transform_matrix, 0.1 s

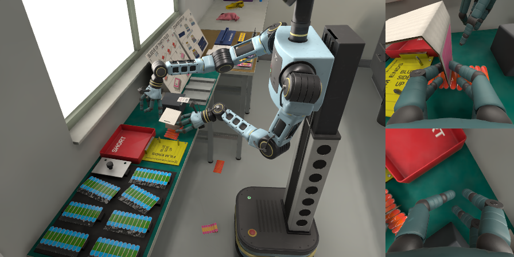R 680 -117 871, 32 17 -93, 72 -68 12, 12, tips 18 2 126, 19 30 131, -19 11 131, -19 -73 128. L 527 -38 843, 92 -2 -38, -7 -99 -14, 0, tips 19 3 129, 19 -8 130, -19 -21 132, -19 22 131. Base. Camera 335 1083 1675, 9 -79 -60, -100 -8 -3
right matrix: 0.616 0.721 0.317 0.680 0.711 -0.683 0.170 -0.117 0.339 0.120 -0.933 0.871; gripper: 0.012; thumb: 0.018 0.002 0.126; index: 0.019 0.030 0.131; middle: -0.019 0.011 0.131; ring: -0.019 -0.073 0.128
left matrix: 0.377 -0.074 0.923 0.527 -0.154 -0.988 -0.016 -0.038 0.913 -0.136 -0.384 0.843; gripper: 0.000; thumb: 0.019 0.003 0.129; index: 0.019 -0.008 0.130; middle: -0.019 -0.021 0.132; ring: -0.019 0.022 0.131
base: 0.000 0.000 0.000

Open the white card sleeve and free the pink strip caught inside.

right matrix: 0.617 0.721 0.317 0.680 0.711 -0.683 0.170 -0.117 0.339 0.120 -0.933 0.871; gripper: 0.011; ring: -0.019 -0.074 0.128
left matrix: 0.306 -0.062 0.950 0.524 -0.192 -0.981 -0.002 -0.040 0.932 -0.182 -0.312 0.842; thumb: 0.018 -0.019 0.115; index: 0.019 0.030 0.097; middle: -0.019 -0.022 0.131; ring: -0.019 0.022 0.132
